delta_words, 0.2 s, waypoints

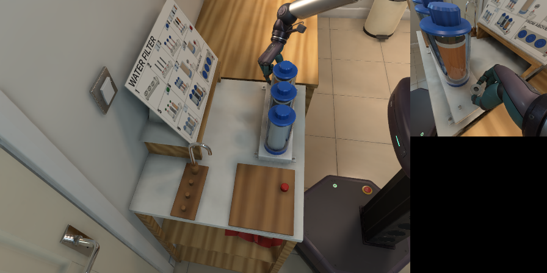R 194 803 803, 22 88 -41, -88 0 -47, 15, tips 14 26 124, 15 67 125, 7 44 64, -10 41 58, -21 41 52. Base. Camera 868, -8 82 57, 100 9 0

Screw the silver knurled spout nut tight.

R right 2 cw 36 tipleft 1 close 14t502515496i502483495m500501499r499501498l500500499 B500500500
